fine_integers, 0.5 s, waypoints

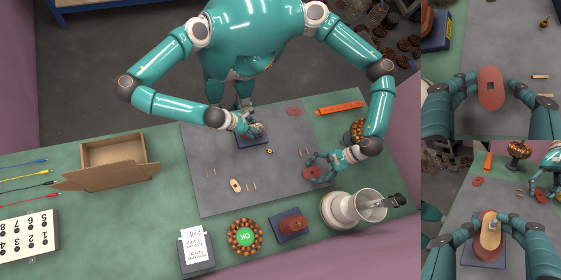R 406 -64 115, 1 77 -64, 97 14 19, 31, tips 0 -26 146, 12 17 145, -12 26 147. L 617 133 39, 7 -58 -81, -99 4 -11, 54, tips 0 39 146, 12 -32 147, -12 -31 147. Base. Camera 742 -404 1062, -31 15 -94, 23 97 8
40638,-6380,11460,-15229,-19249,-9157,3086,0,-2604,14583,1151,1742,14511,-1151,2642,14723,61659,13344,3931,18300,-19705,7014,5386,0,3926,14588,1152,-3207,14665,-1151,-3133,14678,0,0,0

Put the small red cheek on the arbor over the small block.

41955,-7238,16759,-16143,-18731,-9524,6738,0,-4271,14578,1152,4042,14611,-1152,4212,14630,61660,13345,3730,18317,-19715,7019,1492,0,1533,14030,1151,-1204,14262,-1151,-945,14197,9,-19,-1
